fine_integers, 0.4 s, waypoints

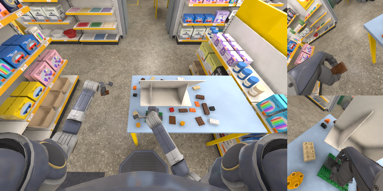R 412 -47 784, 1 0 -100, 99 -10 1, 8, tips 18 31 106, 18 63 108, 6 45 63, -10 43 56, -22 42 51. L 584 313 845, -1 0 -100, -96 -28 1, 25, tips 15 -27 124, 24 -68 125, 7 -68 125, -10 -43 56, -22 -41 51. Base. Head 0 56. Camera 102 1 1514, 56 0 -83, 0 -100 0
41200,-4725,78427,23276,21047,120,790,1780,3092,10586,1777,6256,10763,622,4508,6272,-1008,4292,5597,-2169,4212,5106,58392,31290,84499,25120,-18785,-47,2529,1512,-2730,12432,2367,-6755,12512,693,-6761,12505,-1035,-4298,5565,-2182,-4141,5070,0,0,0,10,9766

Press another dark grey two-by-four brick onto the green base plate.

40943,-4867,76746,23317,21100,-171,0,1784,3835,10277,1976,5293,10283,622,4508,6279,-1032,4274,5621,-2140,4156,5110,58453,31280,84435,25121,-18785,-83,1037,1892,-6200,10952,2112,-4788,11831,514,-4987,11807,-1059,-4330,5544,-2138,-4138,5067,0,4,0,10,9760
